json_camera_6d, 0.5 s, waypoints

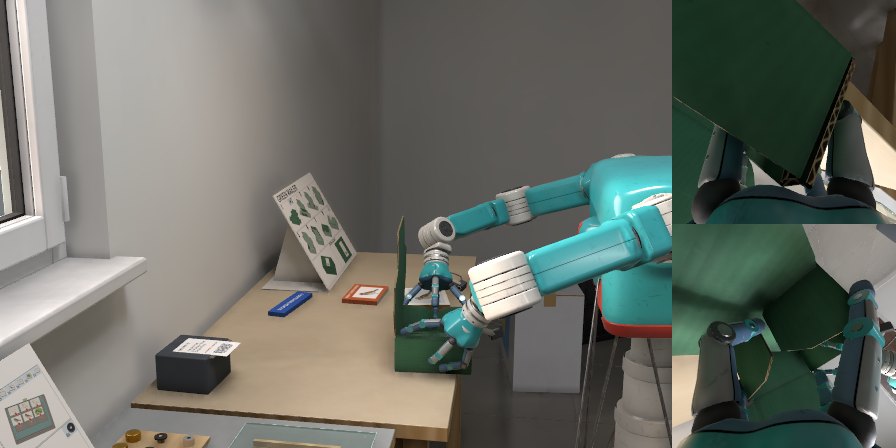R 228 210 1912, -8 87 -49, -11 -50 -86, 91, tips 0 -36 123, 84 0 118, 0 68 123, -82 0 118. L 198 274 1689, -57 71 41, 74 66 -11, 90, tips 0 25 120, 24 0 123, 0 -78 119, -4 0 120. Base. Camera 1410, -1 -98 -21
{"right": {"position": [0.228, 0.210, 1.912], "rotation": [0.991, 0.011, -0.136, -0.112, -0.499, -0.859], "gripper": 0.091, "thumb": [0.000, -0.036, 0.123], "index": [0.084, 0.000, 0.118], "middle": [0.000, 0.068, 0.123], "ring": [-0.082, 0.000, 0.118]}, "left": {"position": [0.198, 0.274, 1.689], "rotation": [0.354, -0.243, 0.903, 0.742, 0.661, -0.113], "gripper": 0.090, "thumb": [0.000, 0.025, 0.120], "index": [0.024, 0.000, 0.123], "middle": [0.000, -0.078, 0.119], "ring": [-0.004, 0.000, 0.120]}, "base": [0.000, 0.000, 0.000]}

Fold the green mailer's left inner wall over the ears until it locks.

{"right": {"position": [0.229, 0.212, 1.911], "rotation": [0.991, 0.011, -0.135, -0.112, -0.499, -0.859], "gripper": 0.090, "thumb": [0.000, -0.035, 0.123], "index": [0.070, 0.000, 0.125], "middle": [0.000, 0.068, 0.123], "ring": [-0.068, 0.000, 0.125]}, "left": {"position": [0.198, 0.274, 1.689], "rotation": [0.356, -0.240, 0.903, 0.740, 0.663, -0.115], "gripper": 0.072, "thumb": [0.000, 0.030, 0.123], "index": [0.021, 0.000, 0.122], "middle": [0.000, -0.058, 0.126], "ring": [0.002, 0.000, 0.117]}, "base": [0.000, 0.000, 0.000]}
